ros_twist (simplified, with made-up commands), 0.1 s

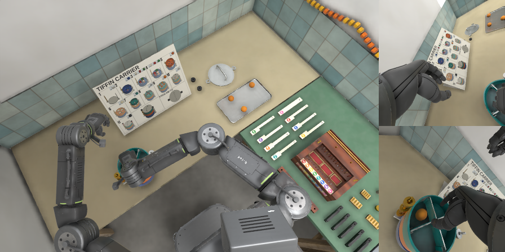R 534 144 982, 1 1 -100, 100 -6 1, 23, tips 13 15 105, 13 64 105, 5 37 57, -9 34 50, -18 33 44. L 653 141 1132, 0 0 -100, -70 71 0, 24, tips 13 -21 104, 17 -57 105, 4 -58 105, -10 -58 102, -23 -60 92. Base. Camera 185 76 2026, 31 -21 -93, -57 -82 0

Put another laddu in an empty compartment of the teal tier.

right_twist: {linear: {x: 0.026, y: -0.249, z: 0.013}, angular: {x: -0.06, y: 0.03, z: 0.17}}
right_gripper: {position: 0.023}
right_thumb: {thumb_x: 0.000, thumb_y: 0.000, thumb_z: 0.000}
right_index: {index_x: 0.000, index_y: 0.000, index_z: 0.000}
right_middle: {middle_x: 0.000, middle_y: -0.003, middle_z: 0.020}
right_ring: {ring_x: -0.007, ring_y: 0.010, ring_z: 0.022}
right_little: {little_x: -0.008, little_y: 0.002, little_z: 0.020}
left_twist: {linear: {x: 0.000, y: 0.000, z: 0.000}, angular: {x: 0.00, y: 0.00, z: 0.00}}
left_gripper: {position: 0.024}
left_thumb: {thumb_x: 0.000, thumb_y: 0.000, thumb_z: 0.000}
left_index: {index_x: 0.000, index_y: 0.000, index_z: 0.000}
left_middle: {middle_x: 0.000, middle_y: 0.000, middle_z: 0.000}
left_ring: {ring_x: 0.000, ring_y: 0.000, ring_z: 0.000}
left_little: {little_x: 0.000, little_y: 0.000, little_z: 0.000}
cmd_vel: {linear: {x: 0.000, y: 0.000}, angular: {z: 0.00}}
